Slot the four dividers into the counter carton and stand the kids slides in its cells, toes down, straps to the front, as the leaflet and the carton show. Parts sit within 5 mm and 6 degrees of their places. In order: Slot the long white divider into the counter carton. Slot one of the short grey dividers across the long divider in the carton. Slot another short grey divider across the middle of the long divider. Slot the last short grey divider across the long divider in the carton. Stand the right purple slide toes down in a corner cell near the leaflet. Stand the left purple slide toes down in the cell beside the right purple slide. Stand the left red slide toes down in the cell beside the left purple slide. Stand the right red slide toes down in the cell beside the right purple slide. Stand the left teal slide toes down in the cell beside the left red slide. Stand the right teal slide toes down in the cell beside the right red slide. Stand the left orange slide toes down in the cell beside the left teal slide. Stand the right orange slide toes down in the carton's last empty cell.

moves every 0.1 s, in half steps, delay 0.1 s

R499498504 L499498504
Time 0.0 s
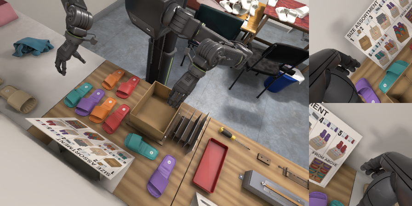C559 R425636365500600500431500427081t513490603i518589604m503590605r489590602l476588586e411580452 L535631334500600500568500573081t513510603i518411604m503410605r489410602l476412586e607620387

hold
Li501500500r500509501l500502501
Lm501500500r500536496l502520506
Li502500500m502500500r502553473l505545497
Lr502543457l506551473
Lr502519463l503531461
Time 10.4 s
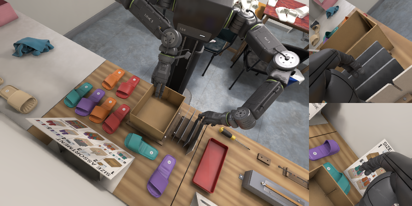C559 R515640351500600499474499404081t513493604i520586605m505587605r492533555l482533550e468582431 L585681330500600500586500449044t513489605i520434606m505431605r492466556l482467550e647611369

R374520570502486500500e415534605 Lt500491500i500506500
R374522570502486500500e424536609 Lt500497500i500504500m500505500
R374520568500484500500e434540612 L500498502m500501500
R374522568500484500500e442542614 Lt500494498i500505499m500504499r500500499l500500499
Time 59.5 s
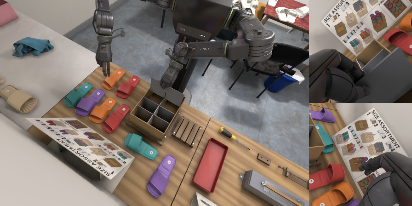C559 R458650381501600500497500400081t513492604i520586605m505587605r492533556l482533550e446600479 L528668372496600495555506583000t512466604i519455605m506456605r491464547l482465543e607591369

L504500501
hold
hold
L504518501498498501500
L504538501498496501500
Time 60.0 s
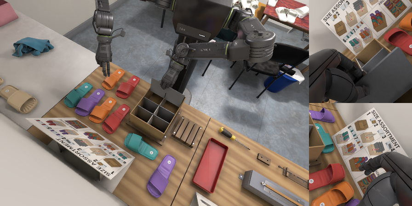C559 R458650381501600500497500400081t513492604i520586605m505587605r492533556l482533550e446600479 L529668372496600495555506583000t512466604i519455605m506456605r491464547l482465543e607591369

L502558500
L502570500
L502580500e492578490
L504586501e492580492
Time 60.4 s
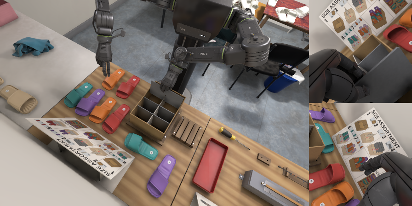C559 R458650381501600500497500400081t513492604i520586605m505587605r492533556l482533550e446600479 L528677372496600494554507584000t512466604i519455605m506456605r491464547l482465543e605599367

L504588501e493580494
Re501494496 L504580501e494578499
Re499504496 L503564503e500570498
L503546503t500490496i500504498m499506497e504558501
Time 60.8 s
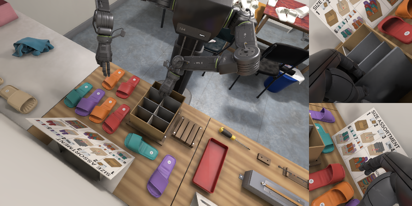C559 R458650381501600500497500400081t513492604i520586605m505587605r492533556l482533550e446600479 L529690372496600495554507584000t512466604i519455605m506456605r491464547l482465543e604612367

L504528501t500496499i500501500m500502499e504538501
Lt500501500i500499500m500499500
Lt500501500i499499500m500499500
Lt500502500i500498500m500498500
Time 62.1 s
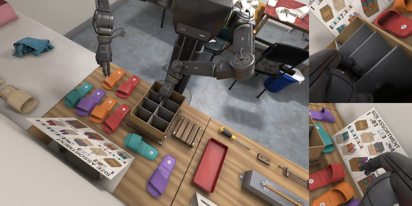C559 R458650381501600500497500400081t513492604i520586605m505587605r492533556l482533550e446601479 L529695372496600494554507584022t512478604i519444605m506443606r492466554l482467548e605616367

Lr500500502l500500501
Ll500500501
L501494502l500500501
L501474502r500500501l500500501
L504448501l500500501
L513420497
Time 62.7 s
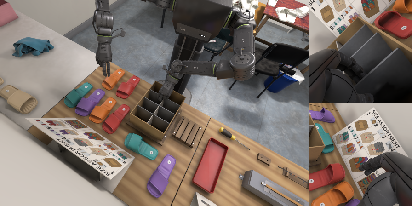C559 R458650381501600500497500400081t513492604i520586605m505587605r492533556l482533550e446601479 L529692372496600494554507584022t512478604i519444605m506443606r492466555l482467549e605614366

L525402492500502500500e536430494
L545404482500504500500
L564414474500508498500
L569436471
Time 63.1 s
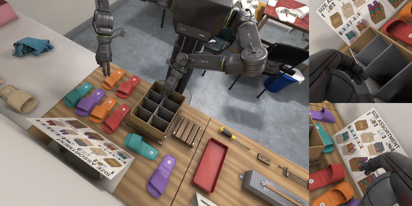C559 R458650381501600500497500400081t513492604i520586605m505587605r492533556l482533550e446600479 L534678369495600494555507583022t512478604i519443605m506443606r492466556l482467549e613604365

L562454474502506499500
L541472483
hold
hold
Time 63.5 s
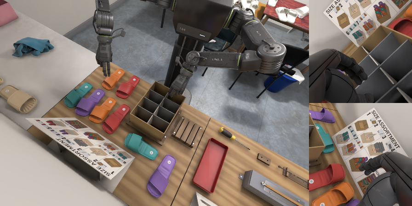C559 R458650381501600500497500400081t513492604i520586605m505587605r492533556l482533550e446600479 L541672366496600495557506582022t512478604i519443605m506443606r492466556l482467549e623600365

hold
hold
L504500501
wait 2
B503501496
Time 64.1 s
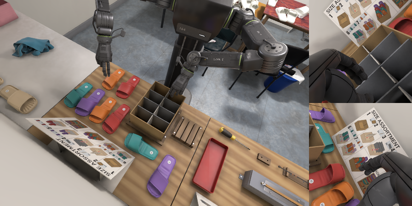C559 R458650381501600500497500400081t513492604i520586605m505587605r492533556l482533550e446600479 L542672366496600495557506582022t512478604i519443605m506443606r492466556l482467549e624600366

B511503486
B523507471
B534510457
B543512446
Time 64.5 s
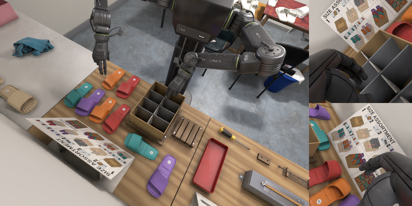C559 R451649383500600500489500401081t513492604i520586605m505587605r492533556l482533550e446600479 L533672361496600495563506577022t512478604i519443605m506443606r492466556l482467549e615600354

B549513440
B551513436
B549513437
B545512443
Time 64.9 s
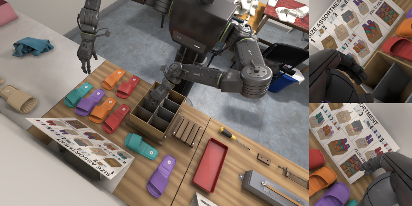C559 R433650385501600500471500404081t513492604i520586605m505587605r492533556l482533550e446600482 L510672348495600497576506565022t512478604i519443605m506443606r492466556l482467549e589600328

B537510453
B527508466
B515505481
hold
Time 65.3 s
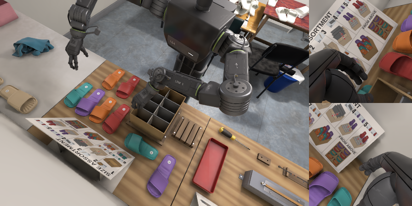C559 R423650388501600500461500408081t513492604i520586605m505587605r492533556l482533550e447600484 L495672344495600497583506556022t512478604i519443605m506443606r492466556l482467549e572600315

hold
hold
hold
hold
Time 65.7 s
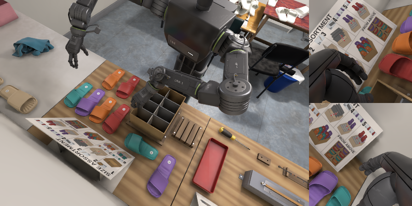C559 R423650389500600500461500408081t513492604i520586605m505587605r492533556l482533550e446600484 L496672345495600497583506556022t512478604i519443605m506443606r492466556l482467549e572600315

hold
hold
hold
L509482480498510500500t500503500i500497500m500497499
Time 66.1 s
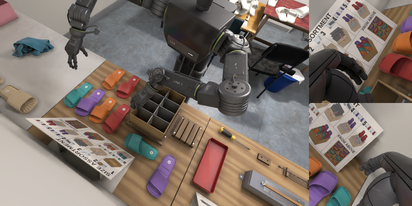C559 R423650389501600500461500408081t513492604i520586605m505587605r492533556l482533550e446600484 L496672344495600497583506556022t512478604i519443605m506443606r492466556l482467549e572600315

L514466452496522499500t500509500i500491500m500492499
L523454423494534499500t500514500i500486500m500487500
L531450407492542498500t500517500i500484500m500484500
L538458400492546498500t500518500i500483500m499483500e603460492
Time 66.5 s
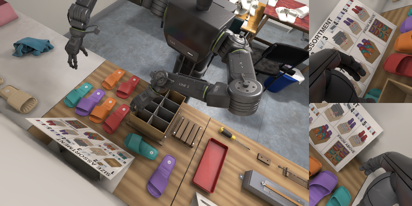C559 R423650388501600500461500408081t513492604i520586605m505587605r492533556l482533550e446600484 L498667335496600495590506543049t512491605i520429605m506430605r492466556l482467549e583595313

L545470400492548498500t500517500i500485500m499484500
L551488401492550498500i500490500m500489500e593486498
L555502400492550498500e587512496
L561518400492550500500e590538495
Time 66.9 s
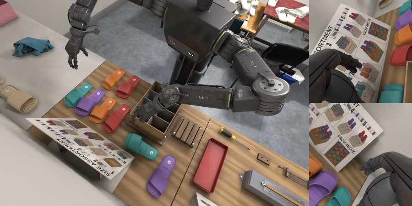C559 R423650389501600500461500408081t513492604i520586605m505587605r492533556l482533550e446600484 L505664320496600493598505518081t512508604i520414605m505414605r492466556l482467549e598592312

L567532401492550500500e577550496
L573546402490550500500e568554498
L576556405490550500500
L580566408490550500500
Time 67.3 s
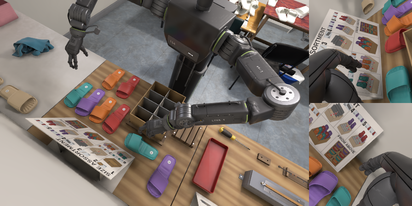C559 R423650388501600500461500408081t513492604i520586605m505587605r492533556l482533550e446600484 L516670304495599490600505492081t512508604i520414605m506413605r492466556l482467549e610600312

L582572409490550498500
L584576409490550498500
L585578411490550498500
L580586416490548500500
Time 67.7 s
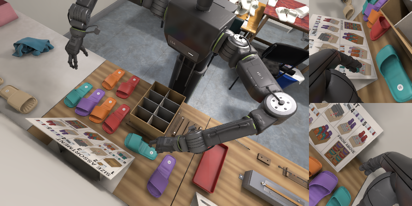C559 R423650388501600500461500408081t513492604i520586605m505587605r492533556l482533550e446600484 L528682290493599487594502466081t512508604i520414605m506413605r492466556l482467549e616612312

L571592427492542500500
L551590451494530501500e472554497
L529580472496518499500
L513554489
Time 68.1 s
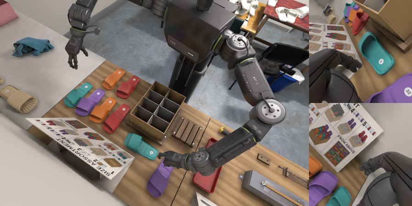C559 R423650388500600500461500408081t513492604i520586605m505587605r492533556l482533550e446600484 L537696280491599486586501449081t512508604i520414605m506413605r492466556l482467549e613621313

hold
hold
hold
L501500502
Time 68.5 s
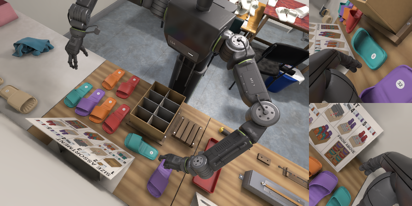C559 R423650388500600500461500408081t513492604i520586605m505587605r492533556l482533550e446600484 L537699280491599485585500448081t512508604i520414605m506413605r492466556l482467549e612623313

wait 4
L499498504
hold
hold
hold
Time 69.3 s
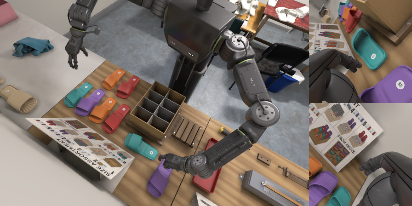C559 R423650388501600500461500408081t513492604i520586605m505587605r492533556l482533550e446600484 L537699280491599485585500448081t512508604i520414605m506413605r492466556l482467549e612623313

hold
R517488481498510493500t500507500i500495500m500495500 L500528500
R532478460497520487500t500513500i500489500m500489500 L500556500
R549466440495530480500t500512500i500489500m500488500 L500578500
R559460426494538474500t500512500i500489500m500488500 L502584499
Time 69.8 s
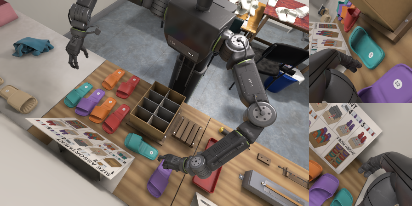C559 R427647384506600498454501411060t513504604i520576605m505577605r492533556l482533550e445598480 L537706280491599486585500448081t512508604i520414605m506413605r492466556l482467549e609627313

R562456420492542471500t500513500i500489500m500488500e489458427 L502578500
R564456421491544471500t500512500i500489500m500488500e492456422 L504568501t500495501i500501500m500503500
R564456421491544471500t500504500i500496500m500495500e496456423 L501546502t500493501i500504500m500505500
R564458423491544471500t500503500i500495500m500495500e498462423 Lm500505500
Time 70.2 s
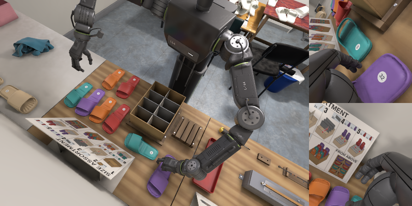C559 R437641371520598492436506424035t513516605i520564606m505564605r492533556l482533550e444592469 L537717280491599486585500448075t512504605i520416606m506416605r492466556l482467549e605634314

R563458425491544469500i500498500m500498500e502462422 Lt500496500i500504500m500505500
R563460427491544469500t500507499i500495499m500496499r500501498l501500499 L501502502t500501500i500504500m500501500
R561460426491544469500t500500499i500498500m500499500r500501500l501499500 Li500505500
R561460426491544469500t500505499i500496499m500497499r500500499l500500499 L501494502t500495500i500501500m500503500
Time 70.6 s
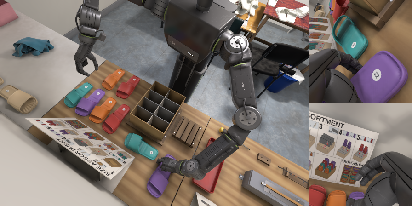C559 R446634359532593481421515440028t513520604i520560605m505561605r492534555l482533550e444586458 L537718280491599485585500448073t512504604i519420605m506418605r492466556l482467549e605635314

R561460428491544469500t500498500i500501500m500500501r500500501l500500501 L501464502t501487501i500502500m500506500r500500498l501500499
R561460428491544471500t500498501e518468424 L501428502t501482501i500505501m500508500l501500498e525452490
R562460431491544471500e523468423 L502388507500498502500i500507501r500500497e542430488
R562460429491544471500e525468422 L504366517503494503500t500483501i500509501m500510500l501500498e558420491
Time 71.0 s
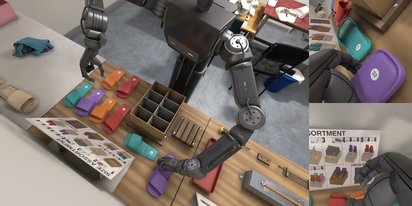C559 R456628347541586469413527459030t513518604i520561605m505561606r492534556l482533551e447581446 L537710280491598485585500448069t513501605i520419605m506418605r492466553l482467548e608629313

R562460429491544469500m500500499e529472423 L510358537506488508500r500500498l501500498e576420502
R562460429491544469500 L515358559512480511500r500500498
R564460429491544469500 L515366576519470517500i499508501r500500498l500500498
R565458427491544471500 L511372583522464520500
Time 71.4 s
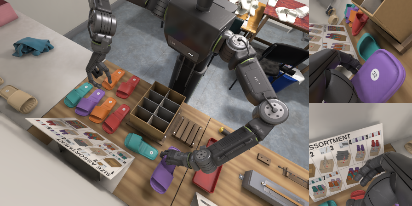C559 R466622335545577455411540479030t513518605i520561605m505561605r492534556l482533551e452577435 L538689286487598488590506456069t513501605i520420605m506419605r492466551l483467546e622617314

R565460425491544471500 L500380578525460523500r500500498l500500498
R568458424491546471500 L487388569525458525500
R568460424493544469500e555480419 L473394553527458525500
R568458424492542471500 L463398541527458525500r500499498l500499499
